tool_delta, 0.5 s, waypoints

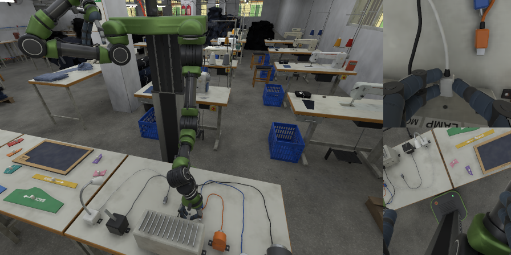R -476 118 942, -7 96 -27, -85 8 51, 126, tips 0 -75 146, 12 74 147, -12 74 147. L -25 777 430, -14 99 -5, 94 12 -33, 11, tips 0 14 144, 12 -15 146, -12 -14 146. Base. Camera 1646, -1 56 83, 100 2 0

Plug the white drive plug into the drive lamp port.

R500500500 L483499502499500500489t500478490i500522489m500522489 B500500500
